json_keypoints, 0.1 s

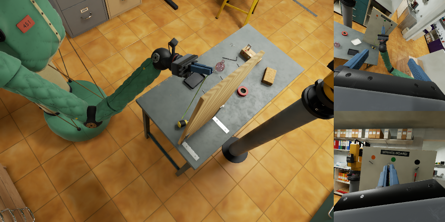R 887 -76 453, 87 -29 40, -44 -84 33, 5. L 565 244 713, 48 -71 -51, -61 -69 38, 110. Camera 810 -513 1022, -4 40 -92, 96 26 7
{"right": {"points": [782.8, -40.2, 404.7, 892.1, -65.2, 449.2, 881.2, -86.0, 457.3]}, "left": {"points": [507.1, 329.4, 775.1, 525.3, 199.2, 738.1, 604.8, 289.4, 688.6]}}

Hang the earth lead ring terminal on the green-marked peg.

{"right": {"points": [792.4, -48.6, 409.6, 900.8, -75.4, 454.9, 891.9, -92.3, 461.5]}, "left": {"points": [506.9, 329.3, 775.2, 525.1, 199.2, 738.1, 604.7, 289.4, 688.7]}}
